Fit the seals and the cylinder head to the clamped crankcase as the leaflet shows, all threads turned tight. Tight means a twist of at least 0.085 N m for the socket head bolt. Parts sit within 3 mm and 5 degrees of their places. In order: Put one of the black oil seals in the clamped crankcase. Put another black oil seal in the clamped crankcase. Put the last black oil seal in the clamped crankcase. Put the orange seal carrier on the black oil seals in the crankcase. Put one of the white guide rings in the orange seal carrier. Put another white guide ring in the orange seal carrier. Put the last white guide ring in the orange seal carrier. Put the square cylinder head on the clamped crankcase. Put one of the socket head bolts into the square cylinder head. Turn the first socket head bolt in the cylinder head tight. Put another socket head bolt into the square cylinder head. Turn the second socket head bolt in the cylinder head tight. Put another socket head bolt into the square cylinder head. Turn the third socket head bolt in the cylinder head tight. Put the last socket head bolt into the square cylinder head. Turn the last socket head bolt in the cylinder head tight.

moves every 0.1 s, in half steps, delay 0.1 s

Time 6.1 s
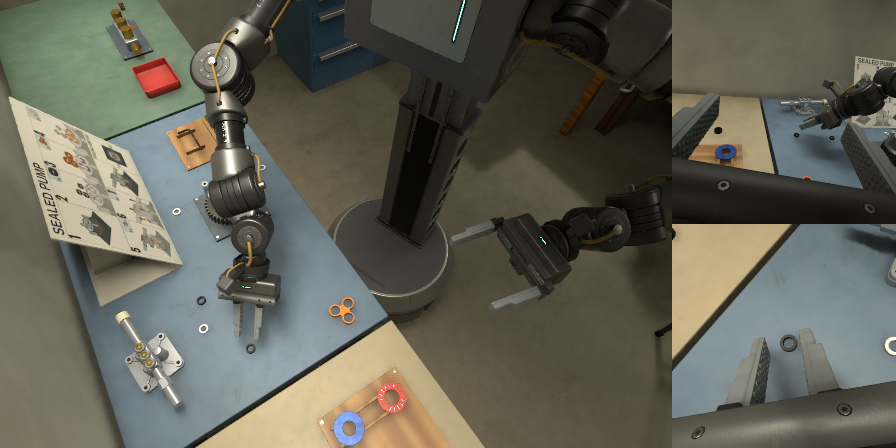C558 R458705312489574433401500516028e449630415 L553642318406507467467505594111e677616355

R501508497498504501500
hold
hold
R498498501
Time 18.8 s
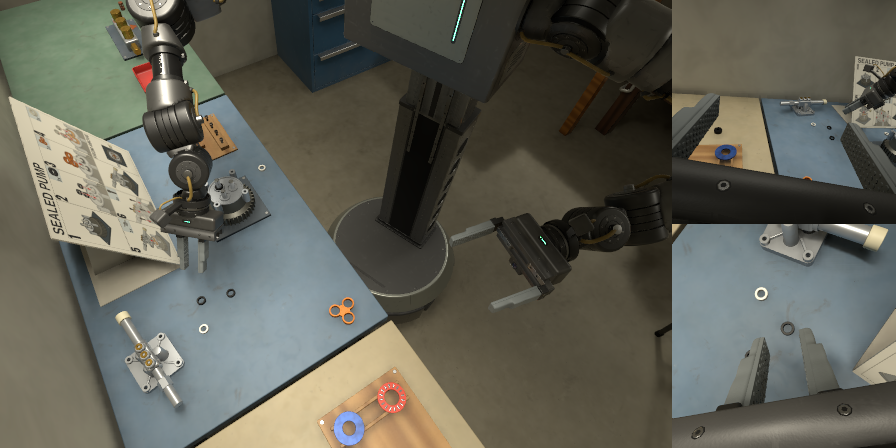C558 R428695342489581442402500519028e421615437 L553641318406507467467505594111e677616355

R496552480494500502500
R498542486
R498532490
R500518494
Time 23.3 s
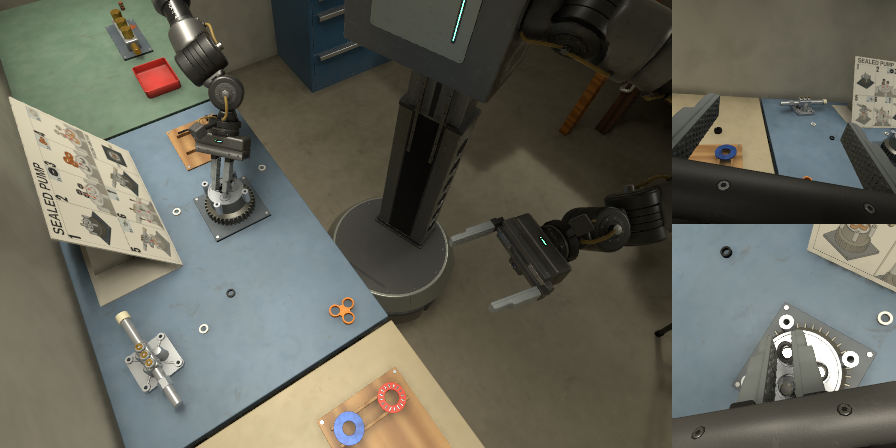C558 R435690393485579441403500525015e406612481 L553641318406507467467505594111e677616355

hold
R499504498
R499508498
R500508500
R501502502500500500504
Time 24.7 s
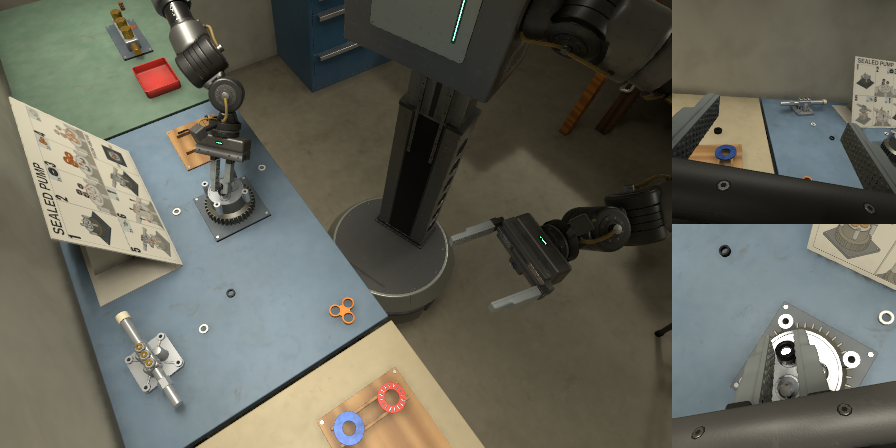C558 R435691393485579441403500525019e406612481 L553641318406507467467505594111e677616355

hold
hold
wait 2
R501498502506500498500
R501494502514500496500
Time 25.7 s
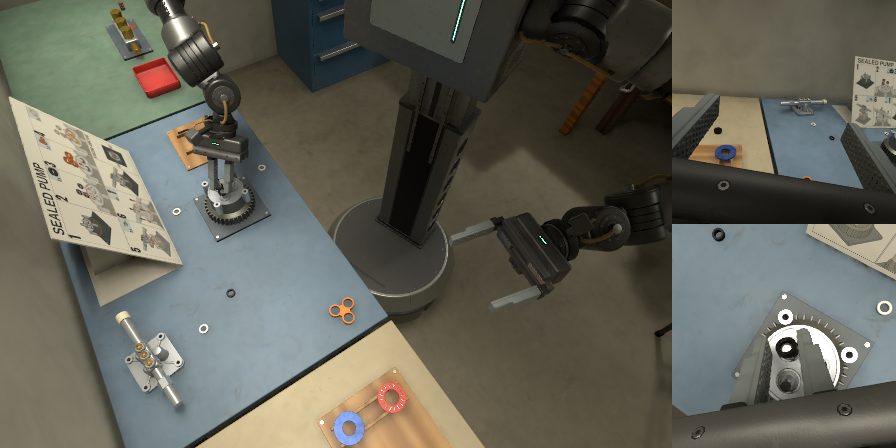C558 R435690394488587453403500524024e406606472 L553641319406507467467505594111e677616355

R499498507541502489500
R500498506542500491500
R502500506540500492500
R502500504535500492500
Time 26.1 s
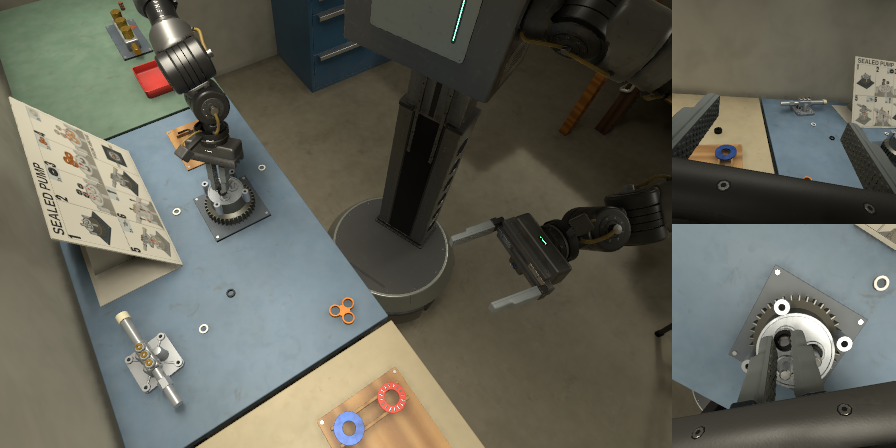C558 R435690395495598483403500525004e410599453 L553641319406507467467505594111e677616355

R502500504527500493500
R502500504517500495500
R499502503
R498506501
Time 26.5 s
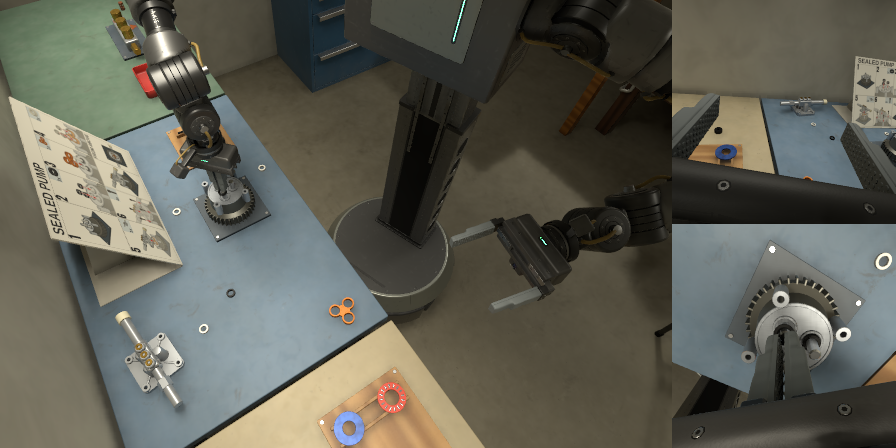C558 R436690395500600499403500525004e413597446 L553642318406507467467505594111e677616355

R500508500e502498495
R499508498
R499504498
R500504500
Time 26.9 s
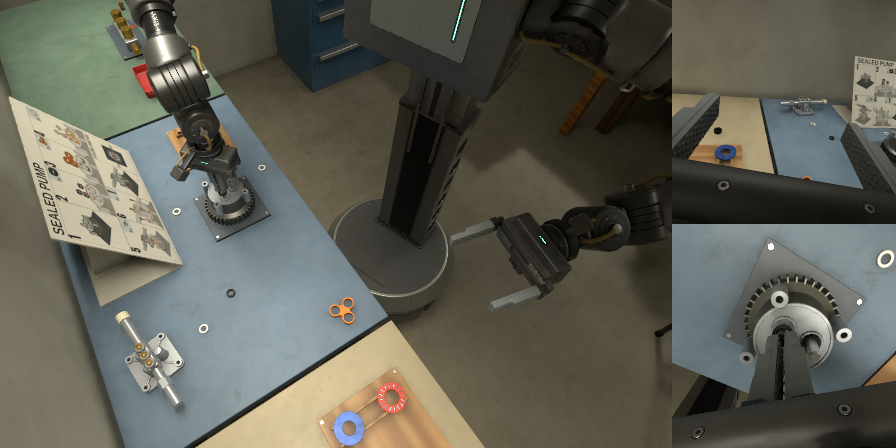C558 R436691395500600500403500525004e413597446 L553641319406507467467505594111e677616355

R501504502500500500500
hold
R500504504
R500504506
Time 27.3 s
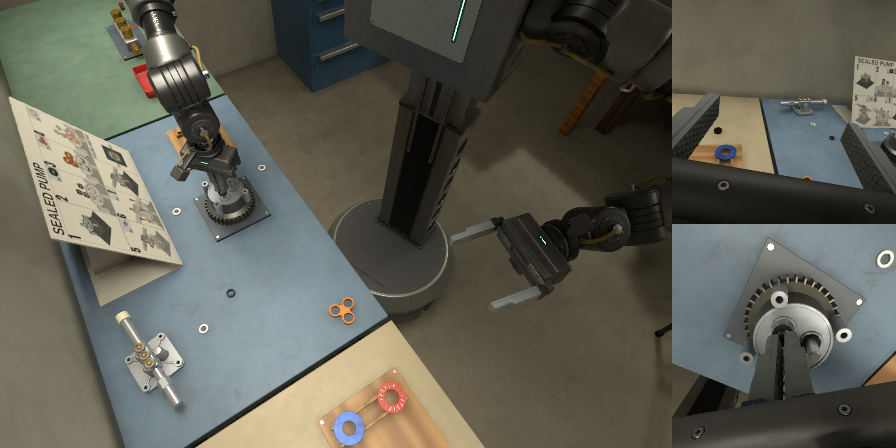C558 R436691395500600500403500525004e413597446 L553641318406507467467505594111e677616355

hold
R501504508
R500502506
R502498504
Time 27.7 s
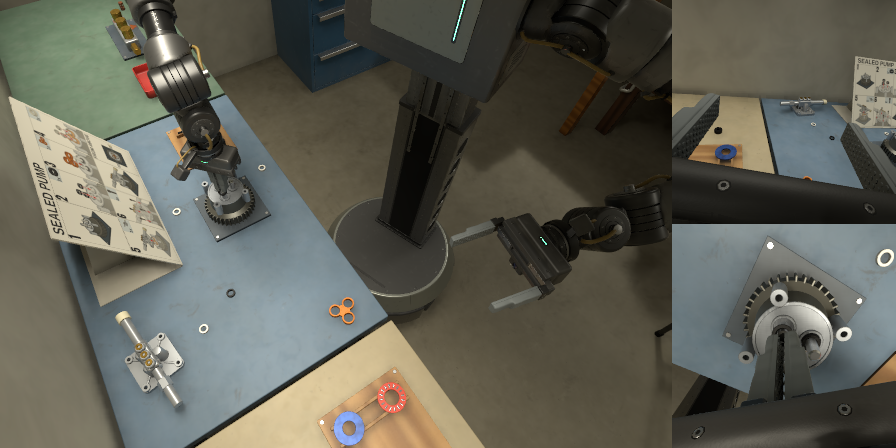C558 R436691396500600499403500525004e412597447 L553641318406507467467505594111e677616355

R499494498
R499494492500500500511
hold
hold
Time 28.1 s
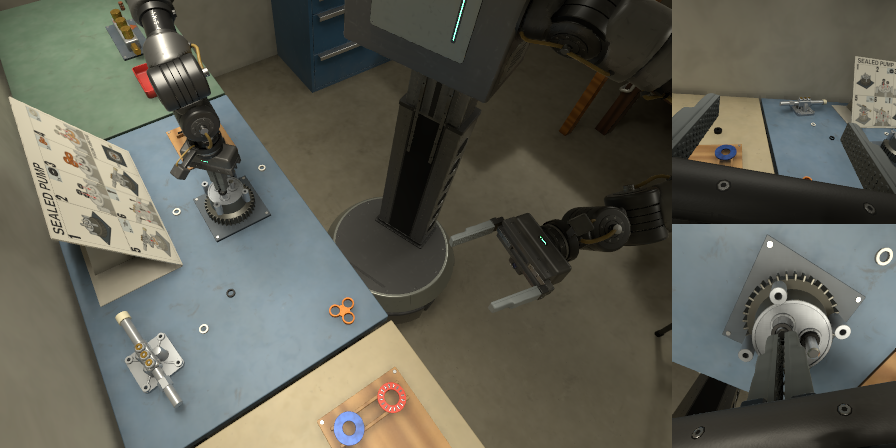C558 R436690396500600500403500525013e413597446 L553641319406507467467505594111e677616355

hold
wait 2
R500498500
R499496498500500500492
hold
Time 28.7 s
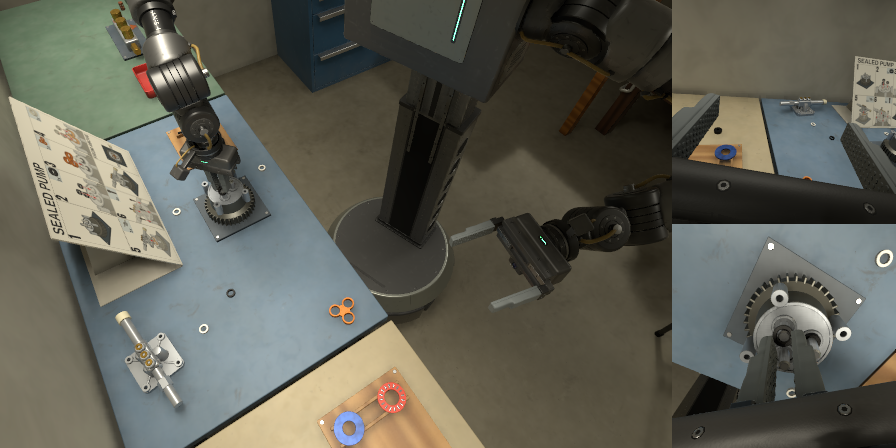C558 R436690396500600500403500525015e413597446 L553641319406507467467505594111e677616355

hold
hold
hold
R500502500
R500506500
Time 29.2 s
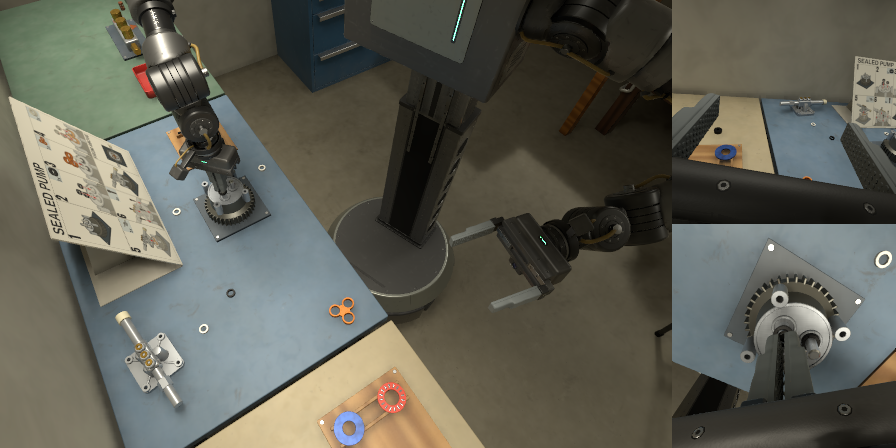C558 R436690395500600500403500525004e413597446 L553641318406507467467505594111e677616355

R500508500
R498508501
hold
hold
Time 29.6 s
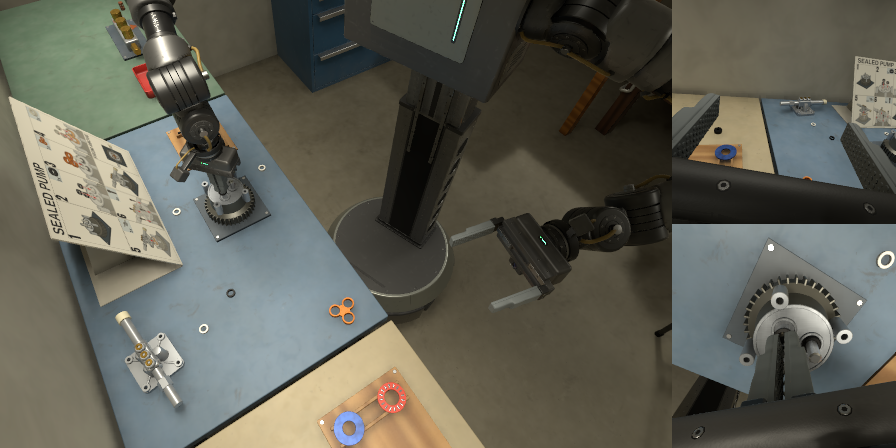C558 R436691395500600500403500525004e413597446 L553641319406507467467505594111e677616355

R499504503
R500504504
hold
R500502506
hold
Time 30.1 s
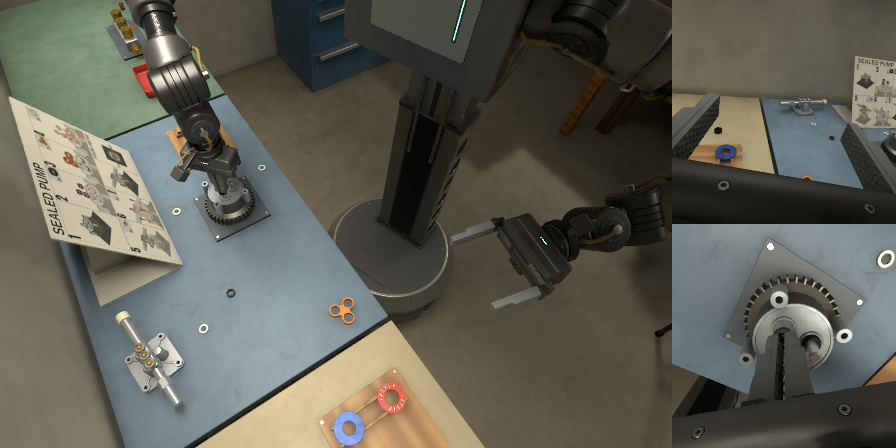C558 R436691396500600500403500525004e413598446 L553641318406507467467505594111e677616355

R500500504
R502498504
R501494502
R500494496
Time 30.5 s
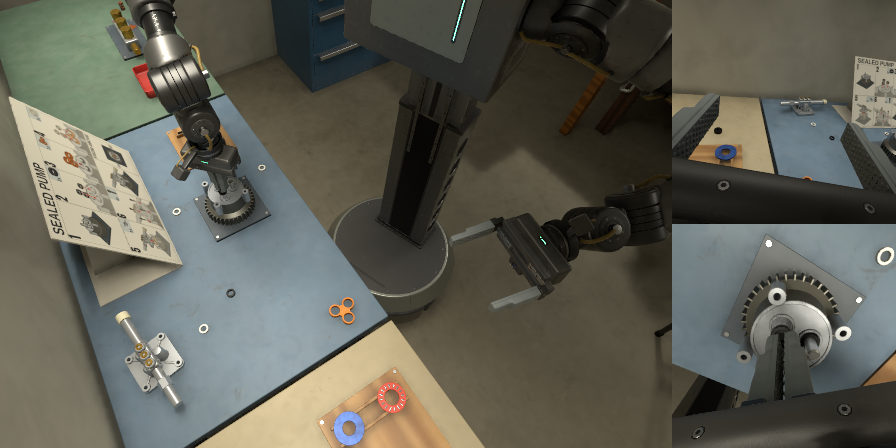C558 R436691396500600500403500525004e412598447 L553641318406507467467505594111e677616355

R499494492500500500511
hold
R498498496
hold
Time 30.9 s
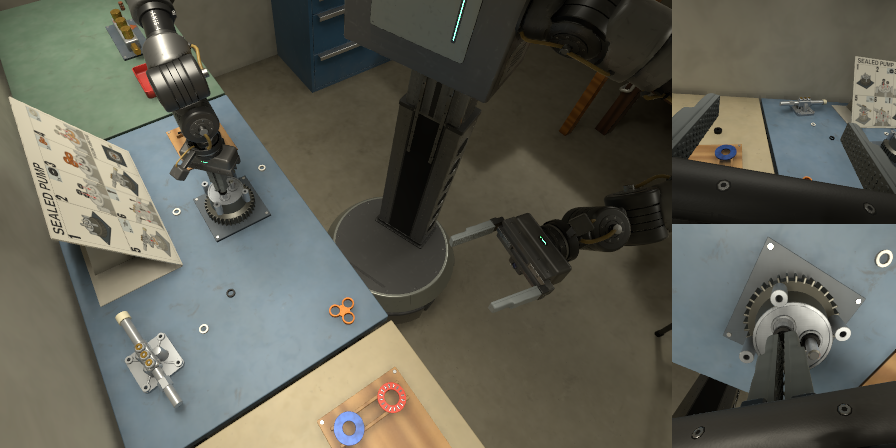C558 R436690395500600500403500525012e413597446 L553641318406507467467505594111e677616355

hold
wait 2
R500502500
R500508500
R501516502
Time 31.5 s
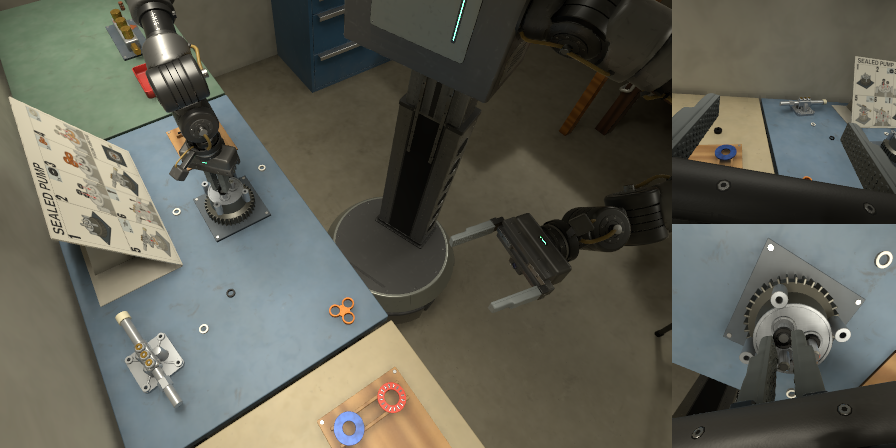C558 R435691395500600500403500525015e413597446 L553641318406507467467505594111e677616355

R501520502
R500522500
R500528500
R500532500
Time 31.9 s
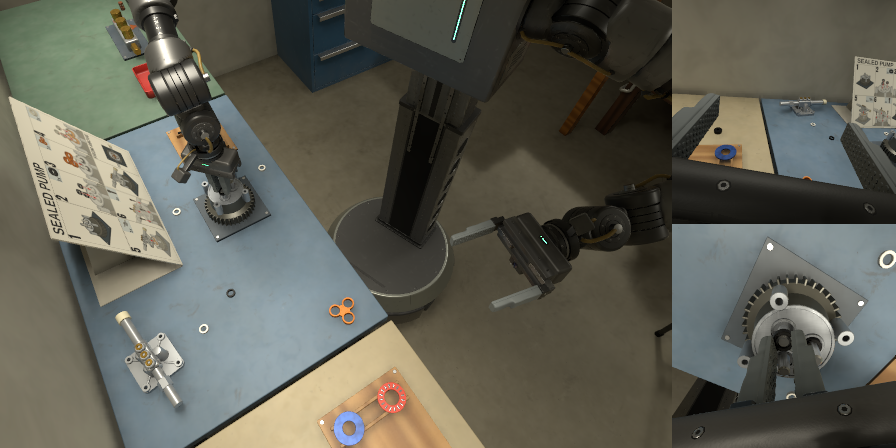C558 R436693395500600499403500525015e413599446 L554641319406507467467505594111e677616355

R500528500
R499522498
R500518500
R500518500
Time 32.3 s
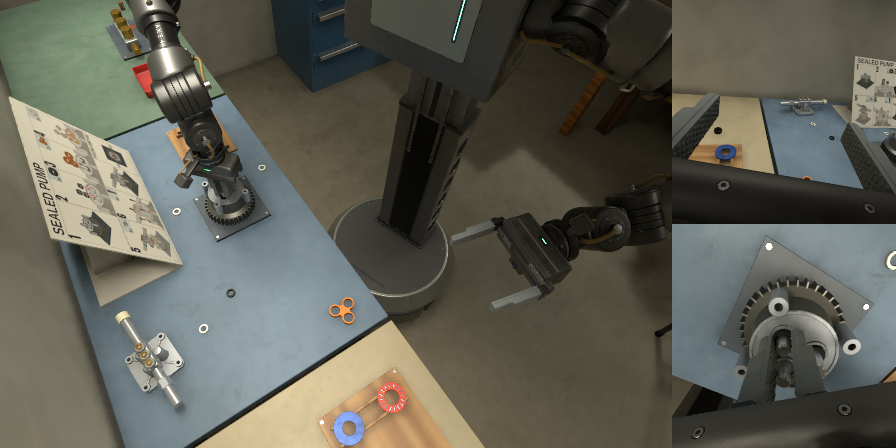C558 R436697395500600500403500525015e414602445 L554641319406507467467505594111e677616355

R500518500
R500522500
hold
hold
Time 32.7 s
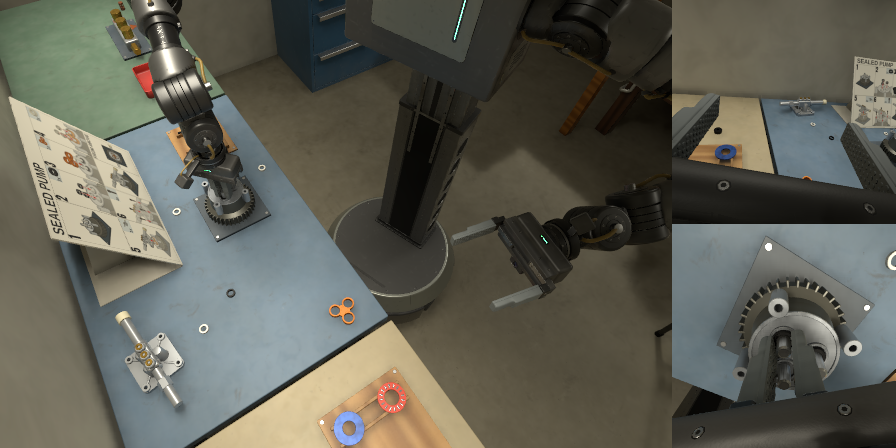C558 R436697395499600499403500525015e414602445 L554641319406507467467505594111e677616355

hold
R500508500
R499490498
R499466498
R500442496498500501513
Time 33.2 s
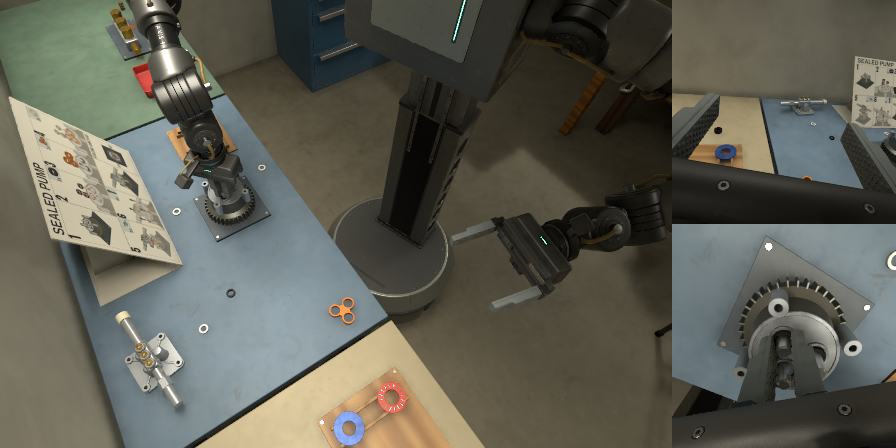C558 R435696395500600500403500525015e413600445 L553642318406507467467505594111e677616355

R506430474486498504500
R512434445476496506500
R514458420468494507500
R515486402465494508500e506500484
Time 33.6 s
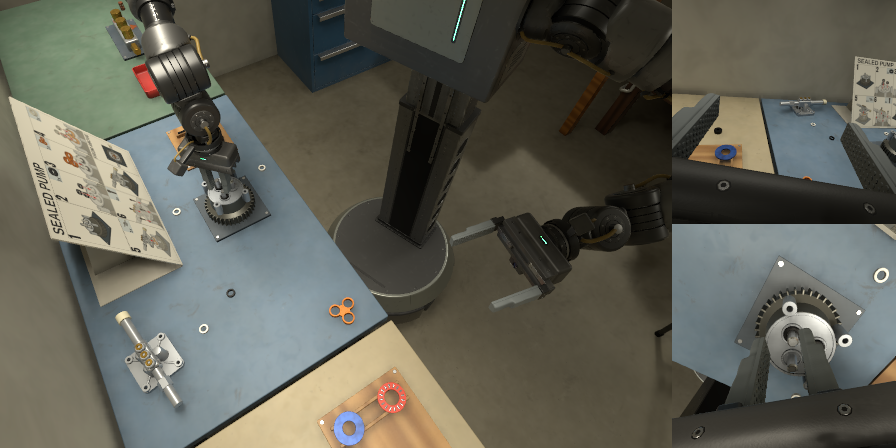C558 R437683388497599488403500523028e413594446 L554641319406507467467505594111e677616355

R517506397462494507500
R518512395460494508500
R520516398462494507500
R518522399462494507500
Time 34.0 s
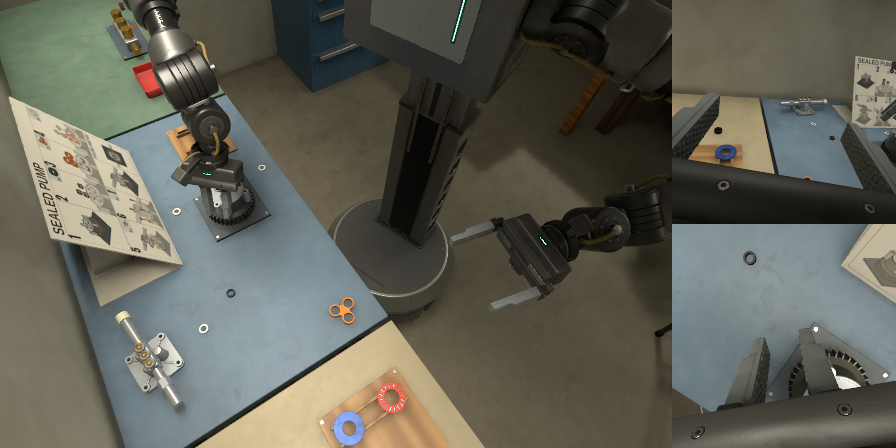C558 R440683369493594466402500519028e415597442 L553642318406507467467505594111e677615355

R514536409466496506500
R507550425474496505500
R504560442482498503500
R501562456486498502500
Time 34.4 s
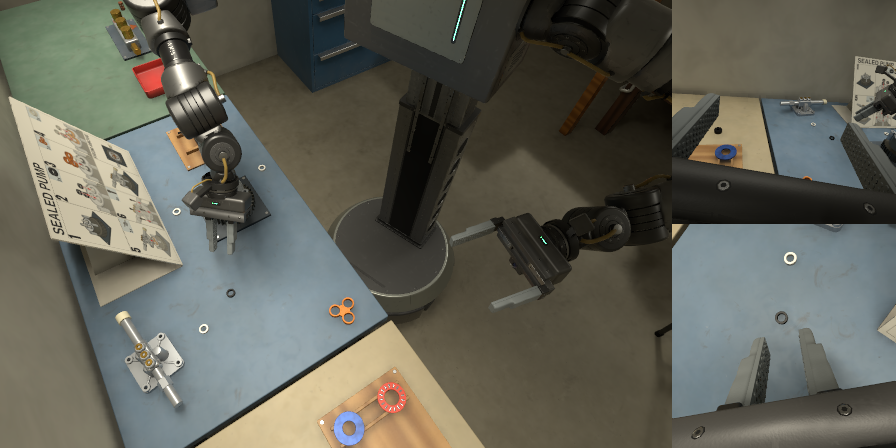C558 R443691349491583445401500516028e419611438 L553641318406507467467505594111e677615355

R502562469490498502500
R500556478
R499546483496500502500
R497534488
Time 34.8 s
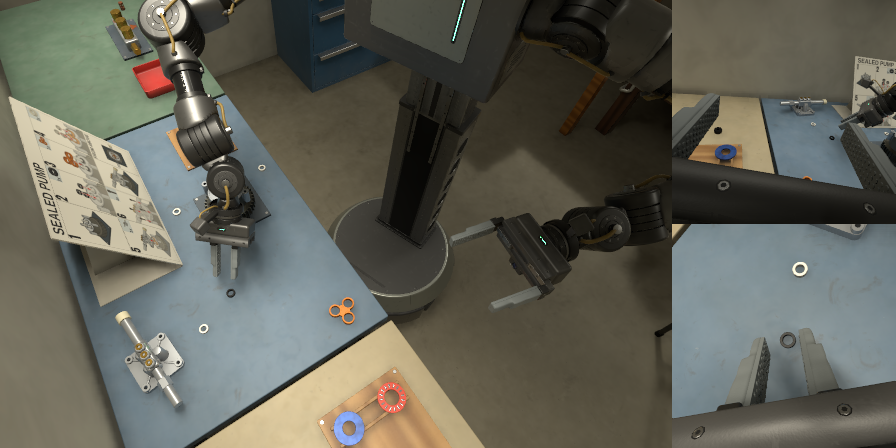C558 R443703343491580440401500515028e424620435 L553641319406507467467505594111e677615355

R500520496
hold
hold
hold
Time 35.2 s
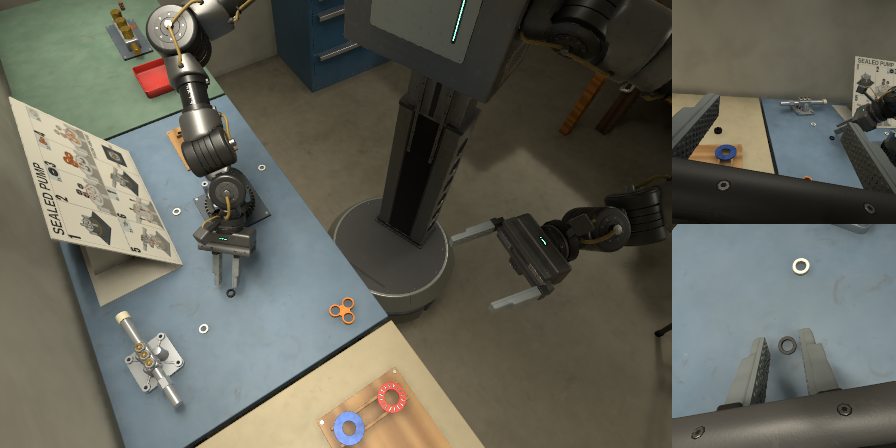C558 R443707342490579439401499515028e425622435 L553641318406507467467505594111e677616355

hold
R498512496
R499524492
R500534489
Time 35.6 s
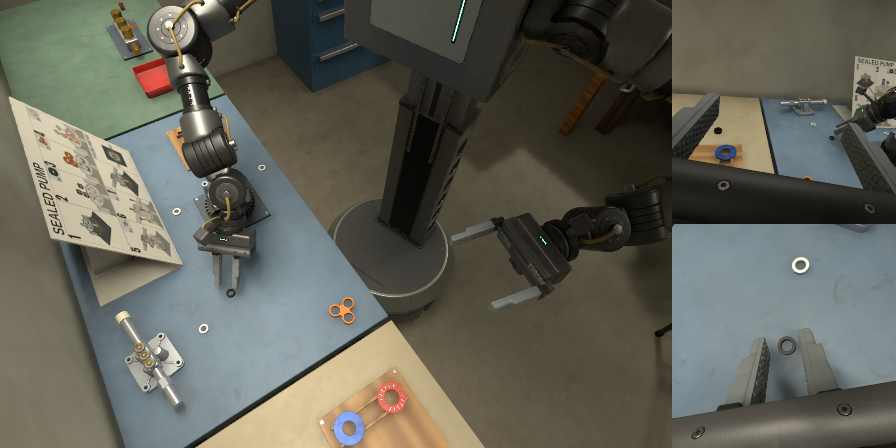C558 R443709341490579440401500515028e426623434 L553641318406507467467505594111e677616355

R499536487
R500532489
R500522494
R498510496
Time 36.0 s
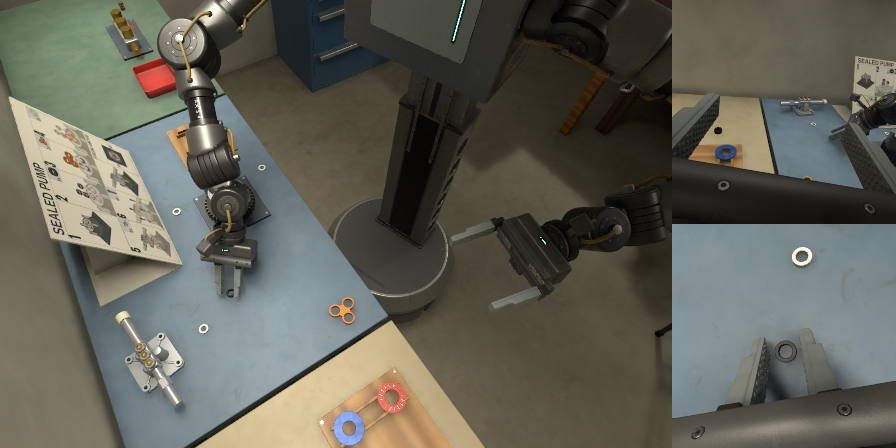C558 R443715339490579440401500515028e429627432 L553641318406507467467505594111e677616355

hold
hold
R501500502499500498486
hold
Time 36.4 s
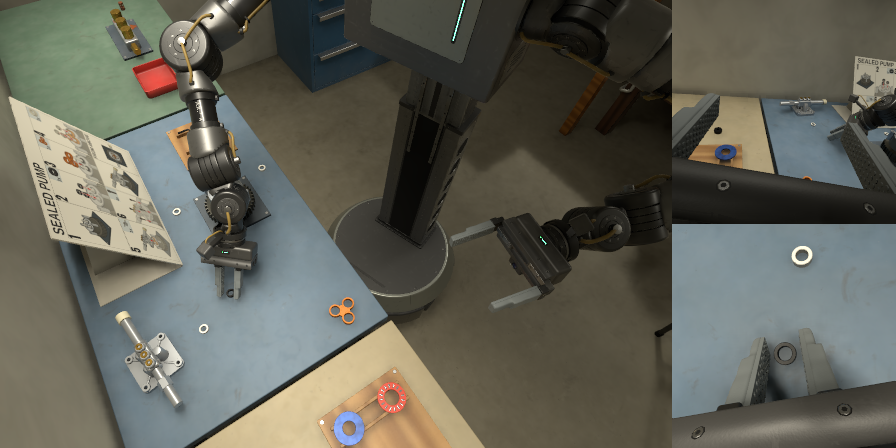C558 R443716339491579439401500515028e429628432 L553641318406507467467505594111e677616355

hold
hold
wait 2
R500496500
R500484504e492482501
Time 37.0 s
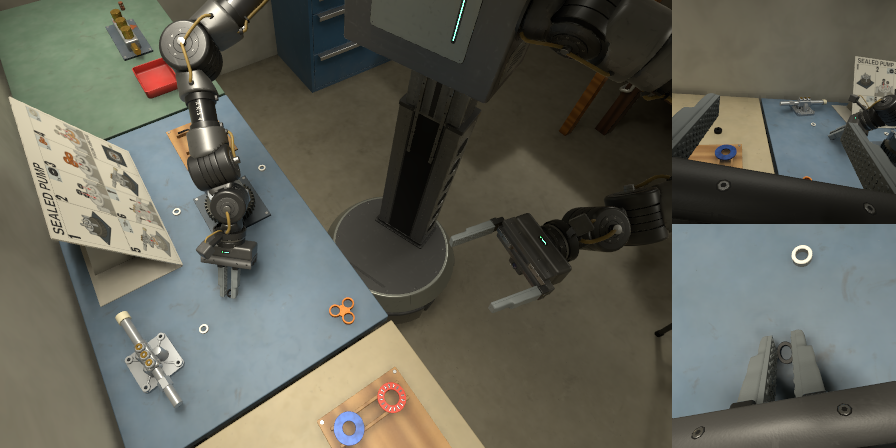C558 R443716339491579439401500515014e429628432 L553641318406507467467505594111e677616355

R500464511
R498438520
R498418531
R496406543500498500500
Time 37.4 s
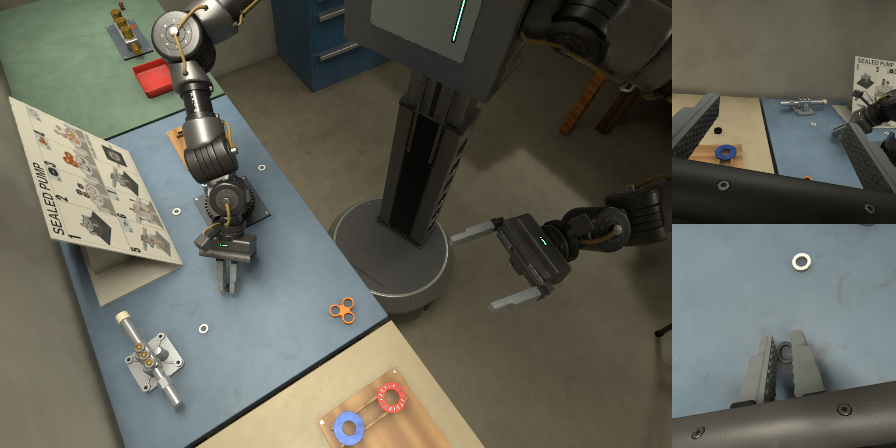C558 R442707342491579439401500515014e423620436 L553642318406507467467505594111e677616355

R497402554
R495412571500498500500
R495428587500496500500
R495448600
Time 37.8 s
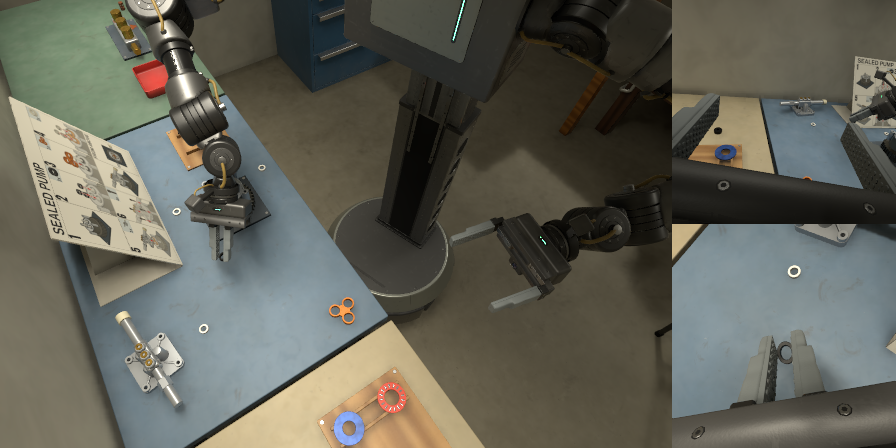C558 R442688354491579439401500514014e413608448 L553642318406507467467505594111e677616355

R494466609500496500500e462470590
R492478614502496499500
R493484616502496499500
R494490613500496500500
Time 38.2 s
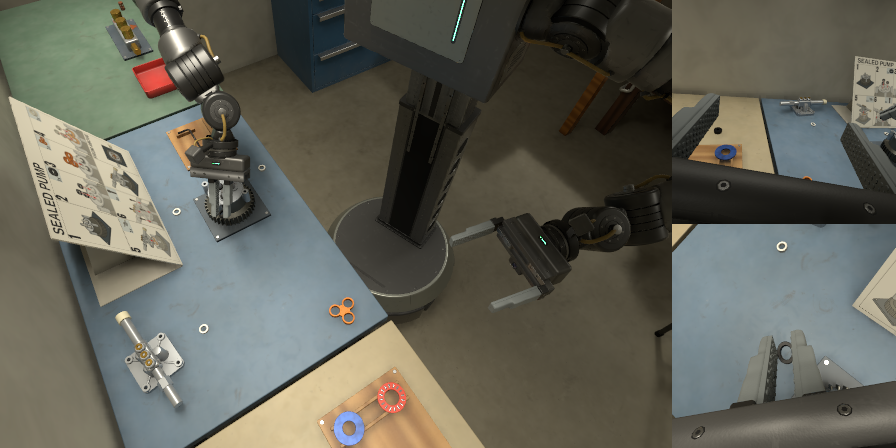C558 R440681376493579439401500511014e406604468 L553641318406507467467505594111e677616355

R495500611500496500500
R494522594500496500500
R495542571
R497548540502498499500
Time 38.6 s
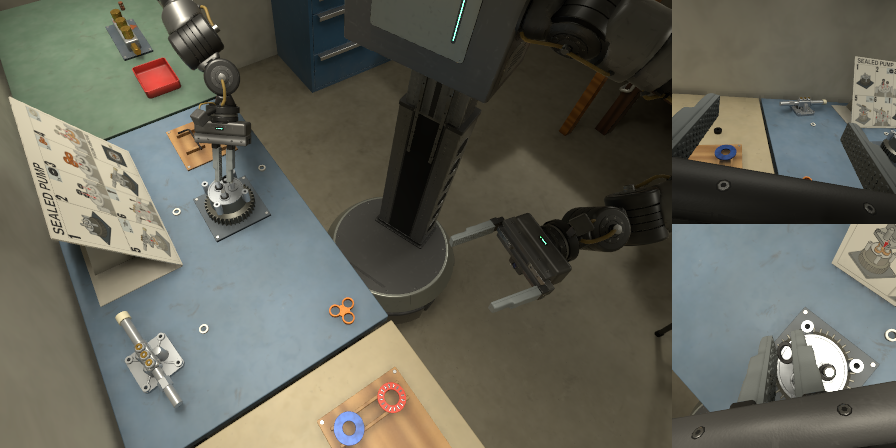C558 R439683397494578438400500509014e405607489 L553641319406507467467505594111e677616355

R498540516
R501524502
hold
hold
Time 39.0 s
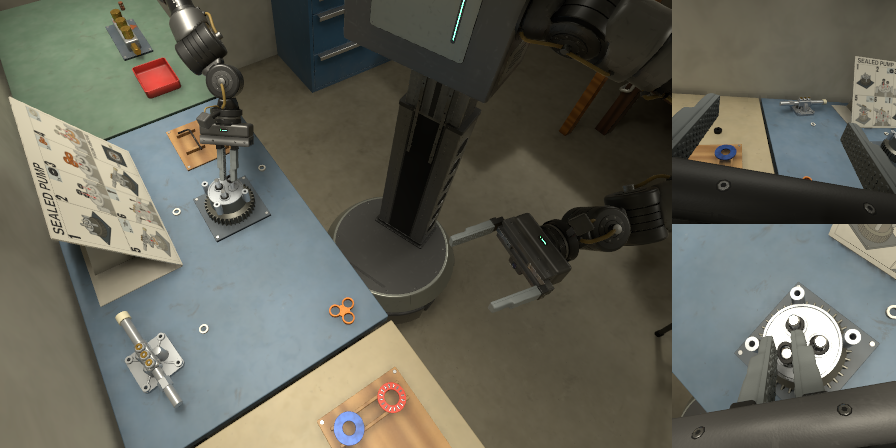C558 R439690401495579439400500508014e405610491 L553642318406507467467505594111e677616355

hold
hold
hold
R499504498
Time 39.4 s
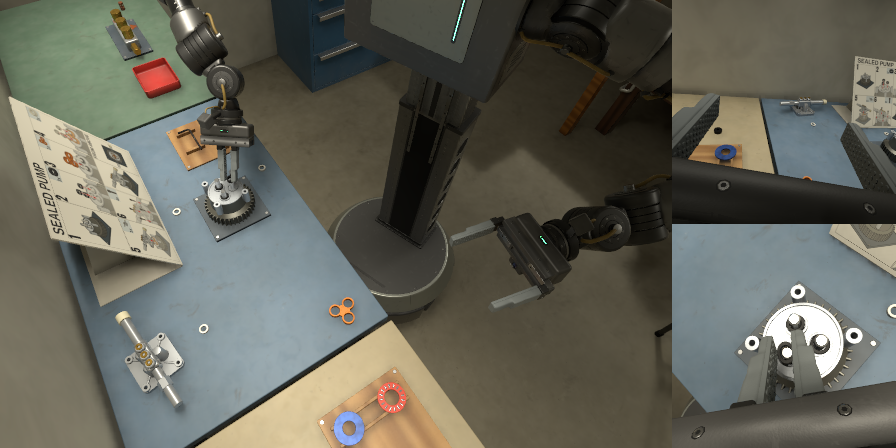C558 R439690401495579439400500508014e405610491 L553641319406507467467505594111e677616355

R499508498
R500508500
R500504500500500500503
hold
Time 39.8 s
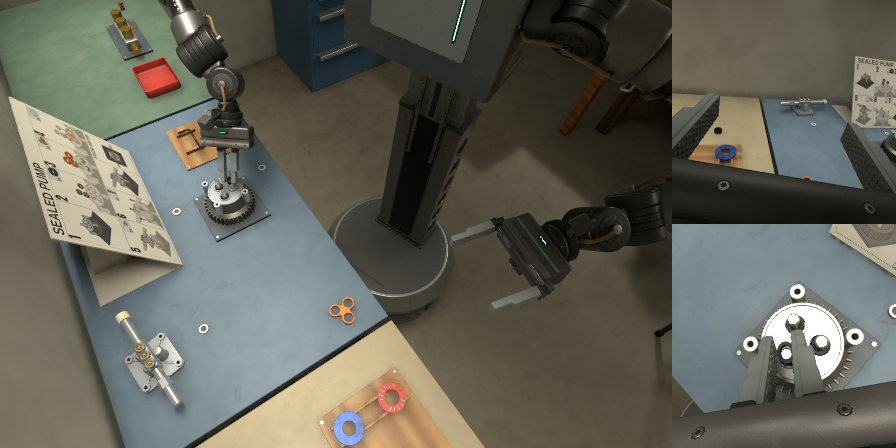C558 R439691400495579439400500508014e406611491 L553641318406507467467505594111e677616355

hold
hold
hold
hold
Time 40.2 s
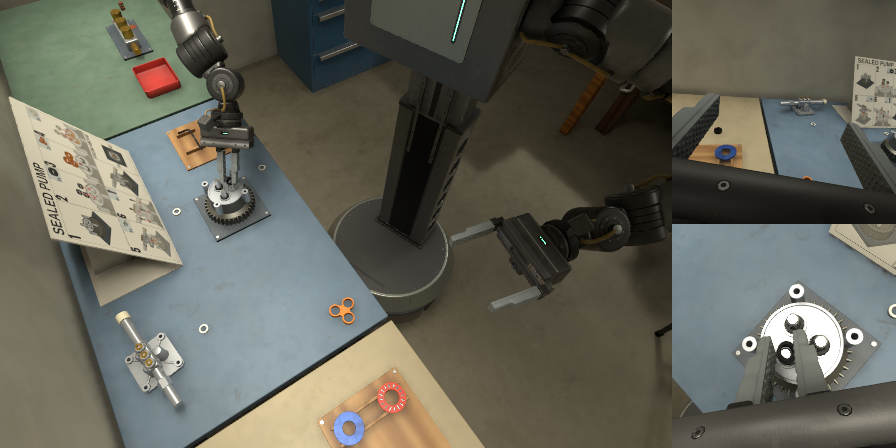C558 R439691400495579439400500508018e406611491 L553641318406507467467505594111e677616355

hold
hold
R503498501500500500505
Re499496498
hold
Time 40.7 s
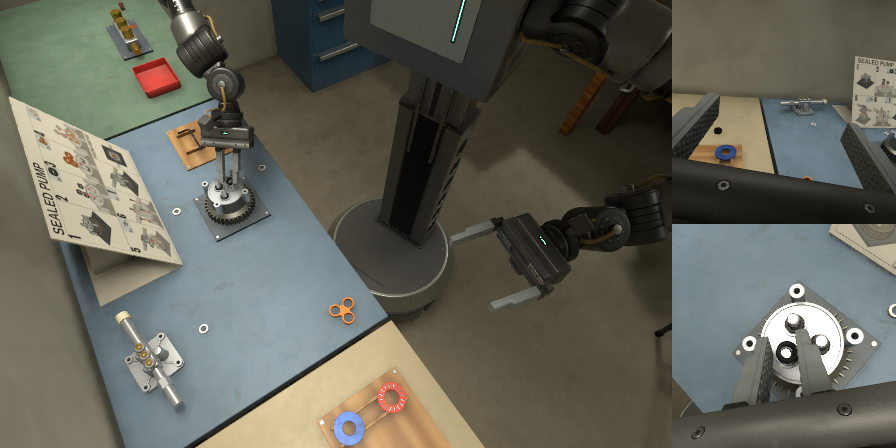C558 R439691400495579439400500508023e406611490 L553641318406507467467505594111e677616355

hold
hold
hold
R500498500506498500500
R501496502514498498500
